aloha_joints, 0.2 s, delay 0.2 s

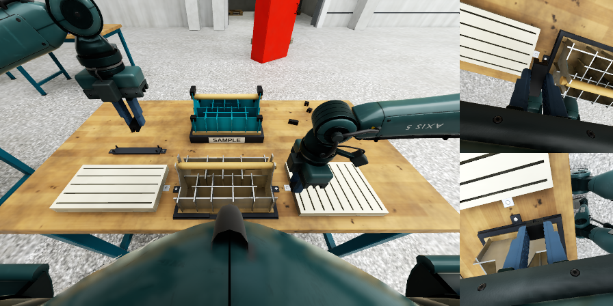R joints 108 51 -115 131 -88 75 -13, 336 -184 127, 0 -1 -100, -100 0 0, 21. L joints 100 52 -81 104 100 -104 58, 440 239 264, 0 0 -100, 7 -100 0, 17. Torso joints 441. Base. Head 0 48. Camera 108 0 508, 67 0 -74, 0 -100 0
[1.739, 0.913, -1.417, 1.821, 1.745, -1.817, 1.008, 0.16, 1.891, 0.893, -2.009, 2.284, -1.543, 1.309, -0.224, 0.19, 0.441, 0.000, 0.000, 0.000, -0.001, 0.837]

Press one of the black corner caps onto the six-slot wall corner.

[1.741, 0.912, -1.416, 1.821, 1.747, -1.819, 1.008, 0.00, 1.848, 0.693, -1.956, 2.300, -1.548, 1.276, -0.013, 0.01, 0.441, 0.000, 0.000, 0.000, -0.001, 0.837]
